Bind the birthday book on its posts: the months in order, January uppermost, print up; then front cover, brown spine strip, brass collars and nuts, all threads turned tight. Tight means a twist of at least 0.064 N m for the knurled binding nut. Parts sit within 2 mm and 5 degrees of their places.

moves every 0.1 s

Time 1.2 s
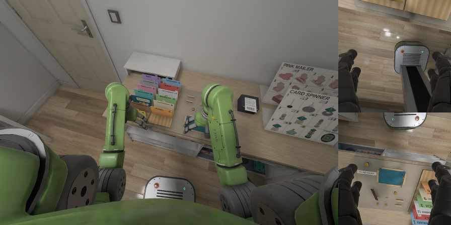C558 R537645317500600500400500509126t518426647i518574647m482574647r482426647e550610246 L451659332500600500600500490126t518574647i518426647m482426647r482574647e452616257

R500500499 L500499499
Rt500498499i500503499m500503499r500497499
Rt500490495i500510495m500510495r500490495
Rt500481488i500520489m500520489r500480489
Rt500477483i500524484m500524484r500476484
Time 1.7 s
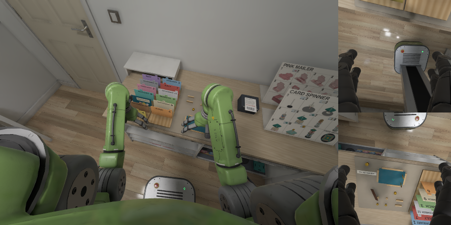C558 R537645317500600500400500509126t518412638i518588640m482588640r482412640e550610246 L451659332500600500600500490126t518574647i518426647m482426647r482574647e452616257

Rt500483485i500519486m500519486r500481486
Rt500491491
R500499499t500497497
hold
Rt500501500i500499500m500499500r500501500 Lt500499500i500501500m500501500r500499500
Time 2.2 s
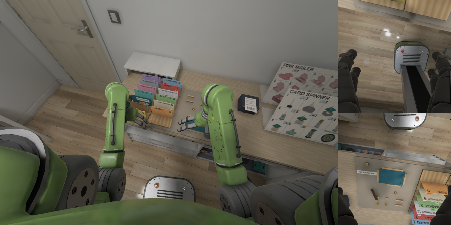C558 R537645317500600500400500509126t518399627i518601629m482601629r482399629e550610246 L451659332500600500600500490126t518574647i518426647m482426647r482574647e452616257

R502501500t500506505i500494504m500494504r500506504 L501500500500503500500t500494500i500506500m500506500r500494500
R504504503500499500500i500494504m500494504r500506504 L502500501500508500500t500488500i500512500m500512500r500488500
R508509508500497500500t500506505i500494503m500494503r500506503 L505501504500517500500t500489500i500511500m500511500r500489500
R512515514500495500500t500505504i500495503m500495503r500505503 L508501507500527500500t500491500i500511500m500511500r500489500
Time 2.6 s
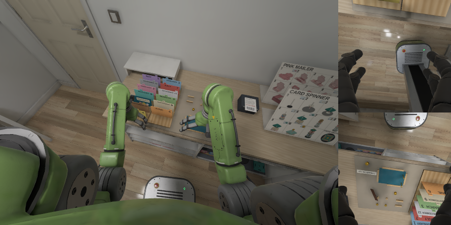C558 R539647319500600500400500508126t518405632i518595633m482595633r482405633e550611248 L452659333500600500598500479109t518563647i518437647m482437647r482563647e452617258

R517521520501493500500t500503502i500496503m500496503r500504503 L511501510500536500500t500494500i500511500m500511500r500489500
R521526525501491500500t500511506i500483509m500483509r500517509e501514518 L512502511500543500500t500495500i500511500m500511500r500489500e501502508
R524529528501490500500t500501500i500498501m500498501r500502501e501506511 L514502513500547500500t500495500i500511500m500511500r500489500e502504513
R525529528501490500500t500498500i500503498m500503498r500497498e503499508 L514502513500549500500t500493500i500511500m500511500r500489500e503504514
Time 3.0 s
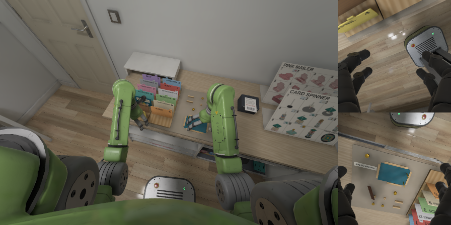C558 R547657328500600499400500496126t518413637i518584640m482584640r482416640e550616254 L457660337499600500570500429089t518555647i518450647m482450647r482550647e453618263

R522526525501491500500 L514502513500549499500t500492500i500511500m500511500r500489500
R518522522501492499500t500499500 L514502512500549499500t500492500i500512500m500512500r500489500
R514517516501494499500 L514502512501549500500t500491500i500512500m500512500r500488500
R509510510 L513502512501548500500t500491500i500512500m500512500r500488500
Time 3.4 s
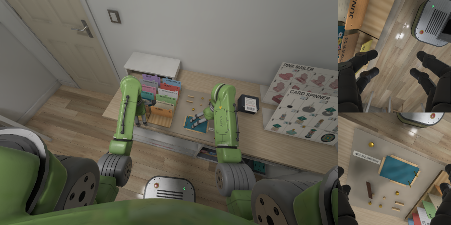C558 R554667338500600499401500485126t518409636i518591636m482591636r482409636e551616262 L462661343500600500509500400065t518545647i518464647m482464647r482536647e454620269

R504505504501498500500 L513502512500548500500t500492500i500512500m500512500r500488500e504500515
R502501501 L514501512500549499500t500489500i500513500m500513500r500487500
L514501513500549499500t500488500i500513500m500513500r500487500
L513502513500549500500t500487500i500506500m500506500r500494500
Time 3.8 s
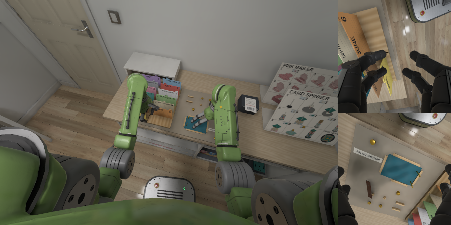C558 R556669339500600500402500483126t518409636i518591636m482591636r482409636e551617263 L468663348500600500443500418036t518531647i518479647m482479647r482521647e456622275

L514502513501549500500t500487500i500505500m500505500r500495500
L514502513501549500500t500496499i500503499m500503499r500497499
L514502512500549500500t500491497i500517494m500517494r500483494
L513501512500548500500t500496500i500501500m500501500r500499500
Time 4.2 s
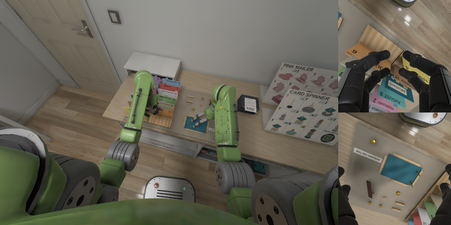C558 R556669339500600500401500483126t518409636i518591636m482591636r482409636e551617262 L474664354500600500404500473017t518520646i518487645m482487645r482513645e458624282

L513501512500548499500
L514502513501549499500t500499500i500498501m500498501r500501501
L514502513501549500500t500499500i500497501m500497501r500503501
Re500515504 L514502512501549500500e505501509
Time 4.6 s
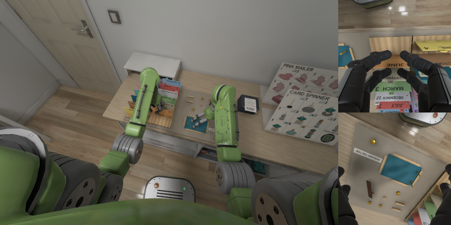C558 R556669339500600500401500483126t518409636i518591636m482591636r482409636e551617262 L479665360500600500409500540013t518516646i518487646m482487646r482513646e461625288

L513501512500548500500
L513502512500548500500
L512500512501545500500i500499500m500499500
L511502509501539500500
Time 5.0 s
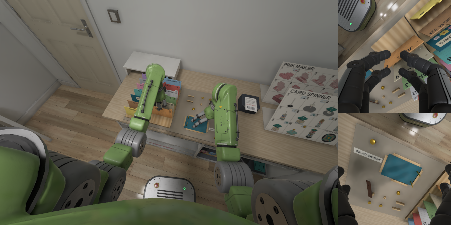C558 R556667339500600500401500483126t518409636i518591636m482591636r482409636e551619263 L485665365500600500453500588015t518516646i518485647m482485647r482516647e464623294

L508500507500530500500
L505500504500520500500
L502499502501510499500
hold
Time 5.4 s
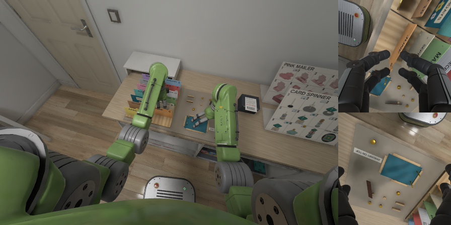C558 R556668339500600500401500483126t518409636i518591636m482591636r482409636e551619263 L487665368500600500483500599016t518516646i518484647m482484647r482516647e465623296

hold
L499499499500500500500
hold
L500500499
hold
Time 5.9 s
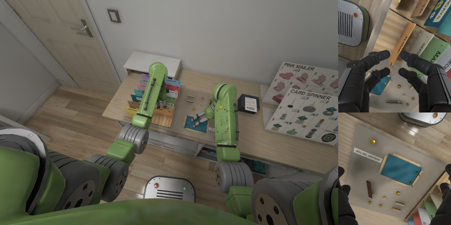C558 R556668339500600500401500483126t518409636i518591636m482591636r482409636e551619263 L487665368500600500483500599016t518516646i518484647m482484647r482516647e465623296

R499499498
hold
hold
hold
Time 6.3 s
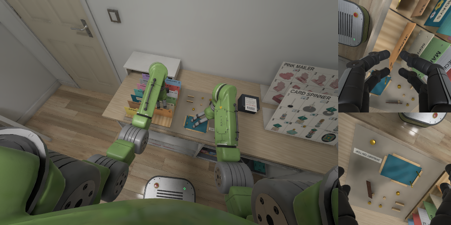C558 R555667339500600500401500483126t518409636i518591636m482591636r482409636e551619263 L487665368500600500483500599016t518516646i518484647m482484647r482516647e465623296

B500501499
B503506494
B509516485
B515528474
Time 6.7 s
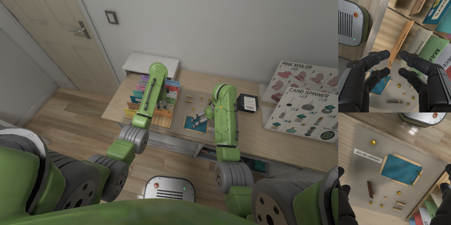C558 R554667339499600501401499483126t518409636i518591636m482591636r482409636e550620264 L486665369500600501483499599016t518516646i518484647m482484647r482516647e464623297

B521538464
B526546455
B530553449
B533557444
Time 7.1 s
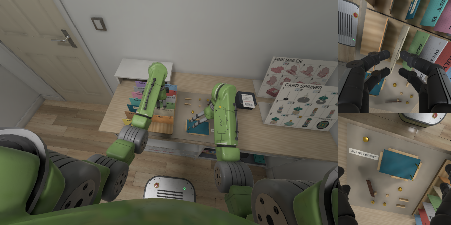C558 R555667339500600500401500483126t518409636i518591636m482591636r482409636e554619263 L487665368500600500483500599016t518516646i518484647m482484647r482516647e467623294

L501499499 B534559442
B535559442
B533557444
B531553448
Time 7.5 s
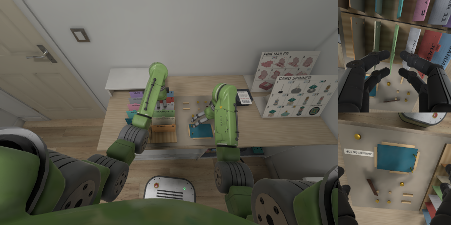C558 R556667339500600500401500483126t518409636i518591636m482591636r482409636e554619262 L488665368500600500483500599016t518516646i518484647m482484647r482516647e468623294

B527547454
R502499498 B522540461
B516530470
B510520481
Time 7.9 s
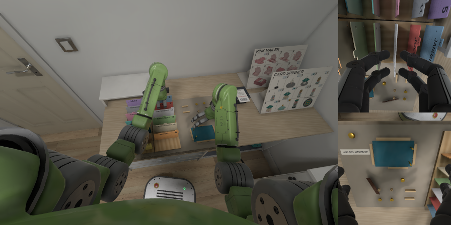C559 R556667338500600500401500483126t518409636i518591636m482591636r482409636e554619261 L488665367500600500483500599016t518516646i518484647m482484647r482516647e468623294

hold
hold
hold
R501500498501500500500 L501505498 B500501499
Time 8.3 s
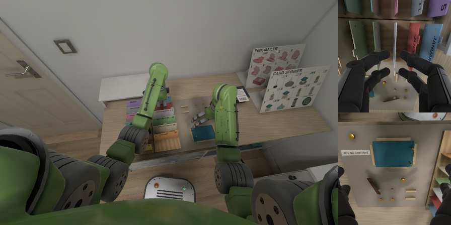C558 R555667338500600500401500483126t518409636i518591636m482591636r482409636e551619263 L487665368500600500483500599016t518516646i518484647m482484647r482516647e465623296

R498501499502500500500 L499514499
R496501499504500500500 L498527500
R495501497506500500500 L498535499
R497502494509500500500 L499537497
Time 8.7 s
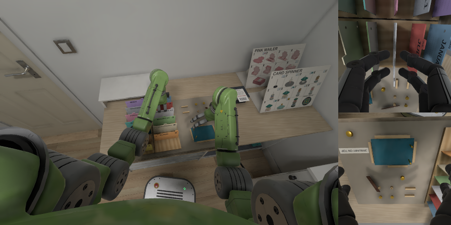C558 R555668338500600507401501483126t518409636i518591636m482591636r482409636e552621258 L488677367500600499483501599016t518516646i518484647m482484647r482516647e466626294

R498502493510499500500 L501532497t500498500i500503500m500503500r500497500
R497502493511499500500 L501523498t500495500i500505500m500505500r500495500
R496502494511500500500 L500515499i500505500m500505500r500494500
R495502495511500500500 L499508499t500495500i500506500m500506500r500494500
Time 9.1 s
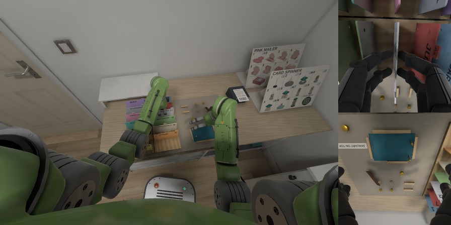C558 R553669336500598522402504483126t518409636i518591636m482591636r482409636e550626249 L487686367500600500483500599007t518512646i518489647m482489647r482511647e464629294

R495502495511500500500 Lt500496500i500506500m500506500r500494500
R494501495511499501500 Lt500496500i500506500m500506500r500494500
R494501495511499501500 Lt500495500r500498499
R494500495511500500500 Lt500498499i500505498m500505498r500494498
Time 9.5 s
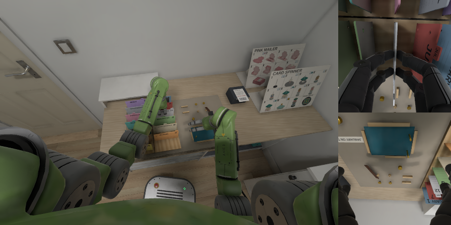C558 R551669335499593537402506482126t518409636i518591636m482591636r482409636e550629238 L488686367500600500483500599000t518508647i518492648m482492648r482508647e465629293

R494500496511500500500 L500498499t500493496i500514493m500514493r500486493
R493499496511500500500 L500492499t500487493i500521488m500522488r500478488
R493499496511499500500 L501482500t500485492i500523487m500523487r500475486
R492498497511499500500 L507469500
